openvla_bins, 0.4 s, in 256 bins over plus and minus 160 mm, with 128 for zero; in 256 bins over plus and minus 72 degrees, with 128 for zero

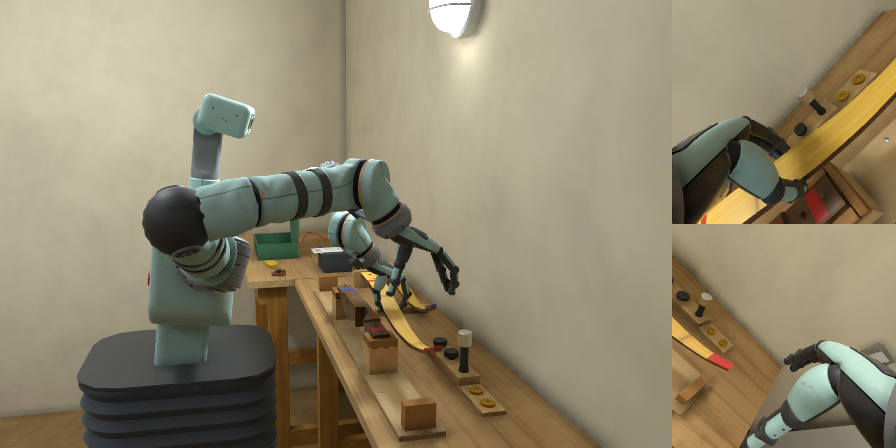R 138 106 972, 1 98 18, 98 -4 18, 81, tips 13 -10 103, 18 89 104, 3 90 105. L 123 185 1328, 0 98 19, -98 4 -19, 33, tips 13 -16 104, 17 -61 105, 3 -62 105. Base. Camera 583, -1 -98 -18

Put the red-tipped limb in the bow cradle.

128 128 128 128 128 128 255 128 128 128 128 128 128 128 128 128 135 149 74 127 129 128 57 128 128 128 128 128 128 128 128 128 128 128 128
